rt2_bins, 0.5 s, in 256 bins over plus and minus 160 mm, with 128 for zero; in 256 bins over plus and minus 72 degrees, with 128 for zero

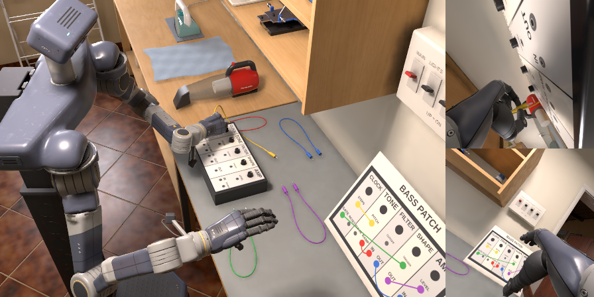R 521 -299 1132, 67 32 -67, 61 28 74, 96, tips 15 -12 123, 21 106 124, 4 106 125, -13 107 122, -28 104 102. L 393 343 959, -8 94 -32, -100 -9 0, 0, tips 18 -36 106, 18 -56 108, 7 -45 62, -10 -43 56, -22 -42 51. Base. Camera 490 -1014 2053, -4 74 -67, 100 2 -3

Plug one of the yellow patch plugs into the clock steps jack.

0 128 128 128 128 128 128 0 128 128 128 128 128 128 128 128 128 128 128 128 128 128 128 127 128 126 128 128 128 253 126 134 131 126 123 131 128 128 128 128 128 128 127 127 128 128 128 128
